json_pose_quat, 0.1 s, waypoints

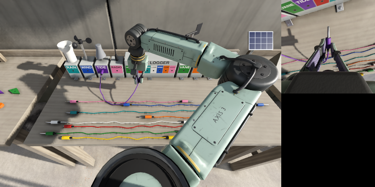R 717 8 94, 8 -2 -100, -25 -97 0, 13. Base. Head 0 50. Camera 232 0 563, 64 0 -77, 0 -100 0
{"arm": {"position": [0.717, 0.008, 0.094], "rotation": [0.006, 0.991, -0.124, 0.043], "gripper": 0.013}, "base": [0.000, 0.000, 0.000], "head": [-0.002, 0.880]}

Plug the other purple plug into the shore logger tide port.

{"arm": {"position": [0.744, 0.031, 0.081], "rotation": [0.002, 0.999, -0.009, 0.042], "gripper": 0.000}, "base": [0.001, 0.001, 0.000], "head": [0.002, 0.878]}
